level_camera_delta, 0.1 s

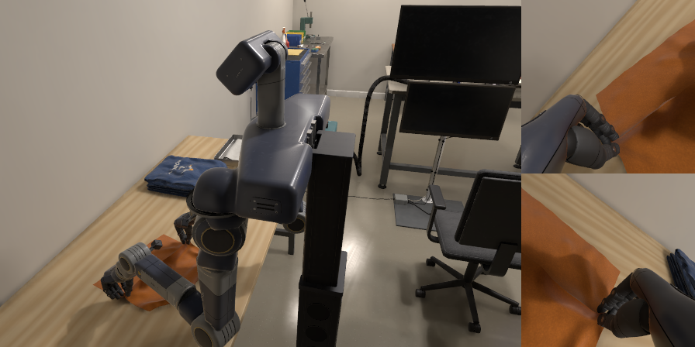R -292 888 1086, -1 100 1, -87 -2 49, 0, tips 15 38 125, 22 51 126, 3 51 126, -13 47 121, -28 49 110. L -443 889 840, -2 100 1, 85 2 -53, 0, tips 15 -35 125, 21 -49 125, 5 -50 125, -13 -47 122, -27 -49 109. Base. Camera 927, -1 48 87, 100 1 0

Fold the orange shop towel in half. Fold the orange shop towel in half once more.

R502478499502500502500t501515495i498491497m501496498r500501500l500500500 L505479496501498501501t502485495i499507497m500503499r500499500l500499500 B500500500
